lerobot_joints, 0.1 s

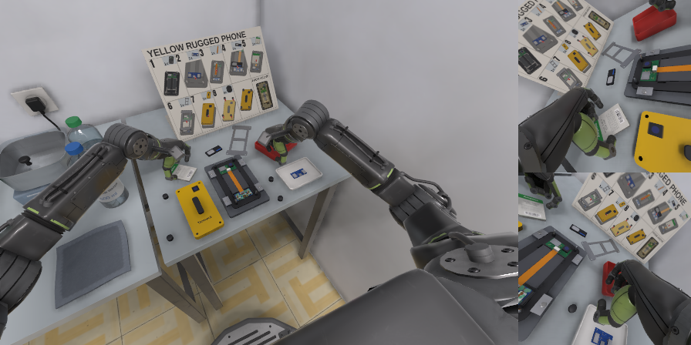R joints 33 43 -27 107 39 -81 26, 525 -264 49, -1 0 -100, 99 10 -1, 19, tips 17 23 107, 17 71 107, 6 44 74, -10 40 66, -22 39 60. L joints 64 15 -65 68 55 -59 8, 613 6 22, 0 0 -100, -78 63 0, 39, tips 15 -10 115, 15 -83 116, 7 -44 74, -10 -41 66, -21 -39 60. Torso joints 362. Base. Head -23 49. Camera 95 -32 537, 60 -26 -76, -39 -92 0
{"right_j1.pos": 33.2, "right_j2.pos": 42.8, "right_j3.pos": -26.8, "right_j4.pos": 106.8, "right_j5.pos": 38.8, "right_j6.pos": -80.6, "right_j7.pos": 26.1, "right_grip.pos": 20, "right_thumb_x.pos": 17.0, "right_thumb_y.pos": 23.2, "right_thumb_z.pos": 106.8, "right_index_x.pos": 16.9, "right_index_y.pos": 70.6, "right_index_z.pos": 107.5, "right_middle_x.pos": 6.2, "right_middle_y.pos": 43.7, "right_middle_z.pos": 74.1, "right_ring_x.pos": -9.7, "right_ring_y.pos": 40.3, "right_ring_z.pos": 65.9, "right_little_x.pos": -21.5, "right_little_y.pos": 39.3, "right_little_z.pos": 59.6, "left_j1.pos": 63.9, "left_j2.pos": 14.7, "left_j3.pos": -64.9, "left_j4.pos": 67.7, "left_j5.pos": 55.1, "left_j6.pos": -58.8, "left_j7.pos": 8.0, "left_grip.pos": 40, "left_thumb_x.pos": 15.4, "left_thumb_y.pos": -9.7, "left_thumb_z.pos": 114.8, "left_index_x.pos": 15.4, "left_index_y.pos": -83.2, "left_index_z.pos": 115.5, "left_middle_x.pos": 6.6, "left_middle_y.pos": -43.9, "left_middle_z.pos": 74.0, "left_ring_x.pos": -10.0, "left_ring_y.pos": -40.8, "left_ring_z.pos": 65.6, "left_little_x.pos": -21.1, "left_little_y.pos": -38.9, "left_little_z.pos": 59.8, "t1.pos": 361.7, "forward.pos": 0.0, "left.pos": 0.0, "turn_left.pos": 0.0, "pan.pos": -23.1, "tilt.pos": 48.9}

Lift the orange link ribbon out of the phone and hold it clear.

{"right_j1.pos": 33.3, "right_j2.pos": 42.8, "right_j3.pos": -26.8, "right_j4.pos": 106.8, "right_j5.pos": 38.9, "right_j6.pos": -80.6, "right_j7.pos": 26.0, "right_grip.pos": 20, "right_thumb_x.pos": 16.8, "right_thumb_y.pos": 22.5, "right_thumb_z.pos": 106.3, "right_index_x.pos": 16.9, "right_index_y.pos": 70.6, "right_index_z.pos": 107.4, "right_middle_x.pos": 6.2, "right_middle_y.pos": 43.7, "right_middle_z.pos": 73.6, "right_ring_x.pos": -9.7, "right_ring_y.pos": 40.3, "right_ring_z.pos": 65.9, "right_little_x.pos": -21.4, "right_little_y.pos": 39.3, "right_little_z.pos": 59.7, "left_j1.pos": 65.2, "left_j2.pos": 14.1, "left_j3.pos": -64.6, "left_j4.pos": 68.4, "left_j5.pos": 56.5, "left_j6.pos": -60.5, "left_j7.pos": 6.8, "left_grip.pos": 27, "left_thumb_x.pos": 16.4, "left_thumb_y.pos": -21.7, "left_thumb_z.pos": 106.8, "left_index_x.pos": 16.4, "left_index_y.pos": -72.2, "left_index_z.pos": 107.5, "left_middle_x.pos": 6.6, "left_middle_y.pos": -43.7, "left_middle_z.pos": 73.7, "left_ring_x.pos": -10.0, "left_ring_y.pos": -40.5, "left_ring_z.pos": 64.8, "left_little_x.pos": -20.8, "left_little_y.pos": -38.9, "left_little_z.pos": 60.0, "t1.pos": 361.7, "forward.pos": -0.1, "left.pos": 0.0, "turn_left.pos": 0.0, "pan.pos": -23.1, "tilt.pos": 48.9}
